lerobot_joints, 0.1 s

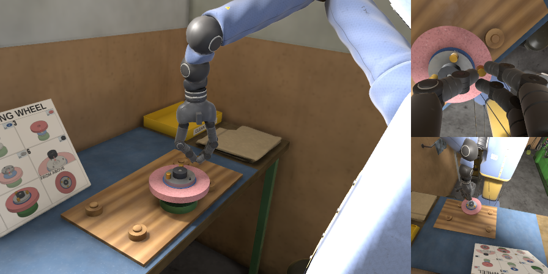R joints 128 33 -121 124 -71 23 -57, 614 -172 163, -5 -7 -100, -63 -77 9, 0, tips 0 -12 175, 15 16 178, -15 4 175. Torso joints 641. Base. Camera 55 511 632, 56 -71 -42, -76 -64 7
{"j1.pos": 127.9, "j2.pos": 33.5, "j3.pos": -121.4, "j4.pos": 123.9, "j5.pos": -70.5, "j6.pos": 23.1, "j7.pos": -56.5, "grip.pos": 0, "thumb_x.pos": 0.0, "thumb_y.pos": -12.4, "thumb_z.pos": 175.5, "index_x.pos": 15.2, "index_y.pos": 15.9, "index_z.pos": 178.1, "middle_x.pos": -15.2, "middle_y.pos": 4.0, "middle_z.pos": 175.2, "t1.pos": 641.4, "forward.pos": 0.0, "left.pos": 0.0, "turn_left.pos": 0.0}

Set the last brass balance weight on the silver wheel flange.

{"j1.pos": 127.3, "j2.pos": 30.1, "j3.pos": -119.6, "j4.pos": 125.5, "j5.pos": -68.9, "j6.pos": 22.9, "j7.pos": -61.5, "grip.pos": 0, "thumb_x.pos": 0.0, "thumb_y.pos": -6.3, "thumb_z.pos": 172.2, "index_x.pos": 15.2, "index_y.pos": 6.5, "index_z.pos": 175.0, "middle_x.pos": -15.2, "middle_y.pos": 4.3, "middle_z.pos": 175.2, "t1.pos": 641.6, "forward.pos": 0.0, "left.pos": 0.0, "turn_left.pos": 0.0}
